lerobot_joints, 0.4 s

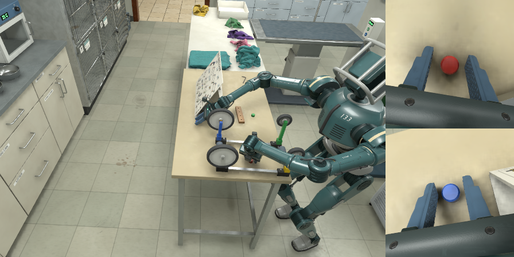R joints 78 50 -93 70 -130 44 56, 681 -410 838, 68 -19 -71, -27 -96 0, 34. L joints 83 8 -94 63 -68 79 -83, 477 -47 837, -30 -30 -91, -71 71 0, 43. Torso joints 328. Base. Camera 1044 807 1882, -20 -73 -66, -97 24 4
{"right_j1.pos": 78.4, "right_j2.pos": 49.9, "right_j3.pos": -93.2, "right_j4.pos": 69.9, "right_j5.pos": -129.8, "right_j6.pos": 43.8, "right_j7.pos": 56.1, "right_grip.pos": 31, "left_j1.pos": 83.4, "left_j2.pos": 7.6, "left_j3.pos": -94.4, "left_j4.pos": 63.3, "left_j5.pos": -68.4, "left_j6.pos": 78.6, "left_j7.pos": -83.1, "left_grip.pos": 39, "t1.pos": 328.3, "forward.pos": 0.0, "left.pos": 0.0, "turn_left.pos": 0.0}

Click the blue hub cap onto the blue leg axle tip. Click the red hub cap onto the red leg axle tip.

{"right_j1.pos": 78.2, "right_j2.pos": 50.1, "right_j3.pos": -93.0, "right_j4.pos": 70.0, "right_j5.pos": -130.1, "right_j6.pos": 43.3, "right_j7.pos": 56.6, "right_grip.pos": 0, "left_j1.pos": 83.3, "left_j2.pos": 7.6, "left_j3.pos": -94.4, "left_j4.pos": 63.5, "left_j5.pos": -68.5, "left_j6.pos": 78.5, "left_j7.pos": -83.1, "left_grip.pos": 3, "t1.pos": 328.3, "forward.pos": -0.1, "left.pos": 0.0, "turn_left.pos": 0.0}
